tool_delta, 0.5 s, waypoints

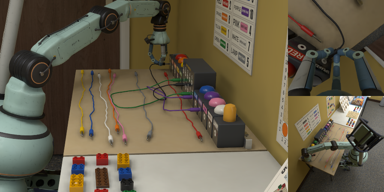R 80 510 2196, 2 100 -1, -33 1 94, 8, tips 0 -15 146, 9 8 144, -6 6 143. Base. Camera 1292, 0 29 96, 100 -1 0

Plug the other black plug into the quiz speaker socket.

R492498501500500500502t502528481i488478487m500485496 B500500500
